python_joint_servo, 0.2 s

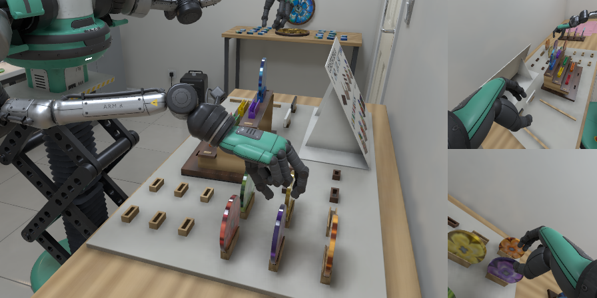R joints 55 50 -51 83 34 -41 37, 684 -305 155, 37 0 -93, 93 1 37, 32, tips 15 23 125, 24 70 125, 7 70 126, -10 41 66, -21 39 60. L joints 63 60 -21 65 97 -101 -26, 501 429 315, -22 -31 -92, -82 57 0, 40, tips 15 -19 125, 23 -74 125, 6 -74 125, -10 -40 66, -22 -39 59. Torso joints 289. Base. Camera 751 -827 501, -28 84 -46, 95 31 1
right.servo_j([0.962, 0.867, -0.890, 1.445, 0.595, -0.718, 0.644])
right.gripper.move(0.032)
right.move_thumb(0.015, 0.023, 0.125)
right.move_index(0.024, 0.070, 0.125)
right.move_middle(0.007, 0.070, 0.126)
right.move_ring(-0.010, 0.041, 0.066)
right.move_little(-0.021, 0.039, 0.060)
left.servo_j([1.107, 1.045, -0.370, 1.129, 1.688, -1.762, -0.455])
left.gripper.move(0.040)
left.move_thumb(0.015, -0.019, 0.125)
left.move_index(0.023, -0.074, 0.125)
left.move_middle(0.006, -0.074, 0.125)
left.move_ring(-0.010, -0.040, 0.066)
left.move_little(-0.022, -0.039, 0.059)
torso.move(0.289)
base.move(0.000, 0.000, 0.000)

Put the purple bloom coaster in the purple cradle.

right.servo_j([0.952, 0.857, -0.893, 1.398, 0.597, -0.674, 0.627])
right.move_middle(0.007, 0.070, 0.125)
left.move_ring(-0.010, -0.041, 0.066)
